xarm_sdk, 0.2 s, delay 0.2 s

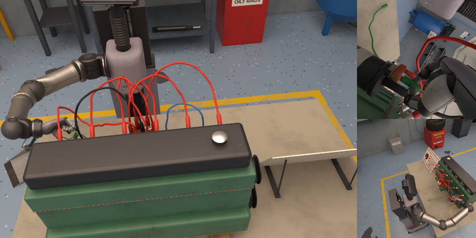R 529 -162 272, 46 79 -41, -86 51 3, 2, tips 15 28 91, 15 47 92, 6 38 53, -8 37 46. Base. Camera 1287 135 1102, -69 5 -72, 11 99 -4
arm.set_servo_cartesian([529.1, -162.1, 272.2, 175.4, 65.8, -125.1])
arm.set_gripper_position(21)
arm.move_thumb(14.7, 27.6, 90.8)
arm.move_index(15.5, 46.6, 91.6)
arm.move_middle(5.5, 37.8, 52.5)
arm.move_ring(-8.4, 36.6, 46.3)
base.move(0.0, 0.0, 0.0)

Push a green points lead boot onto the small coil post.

arm.set_servo_cartesian([532.6, -158.0, 272.8, 175.7, 65.8, -125.0])
arm.set_gripper_position(0)
arm.move_thumb(15.7, 34.2, 88.2)
arm.move_index(16.6, 40.4, 88.0)
arm.move_middle(5.5, 37.5, 53.0)
arm.move_ring(-8.4, 36.6, 46.2)
base.move(0.1, -0.1, 0.0)
